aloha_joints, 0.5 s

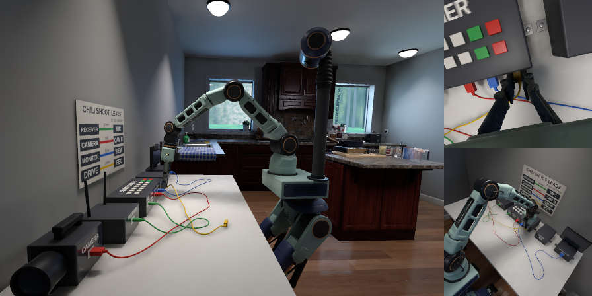R joints -11 42 -27 89 29 48 -24, 615 -61 62, 14 4 -99, -6 -100 -5, 16. Torso joints 317. Base. Camera 474 1039 352, -13 -99 -10, -99 13 2
[-0.188, 0.740, -0.472, 1.549, 0.514, 0.838, -0.423, 0.12, 0.317, 0.000, 0.000, 0.000]

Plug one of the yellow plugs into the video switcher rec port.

[-0.183, 0.746, -0.467, 1.536, 0.511, 0.845, -0.420, 0.07, 0.317, 0.000, 0.000, 0.000]
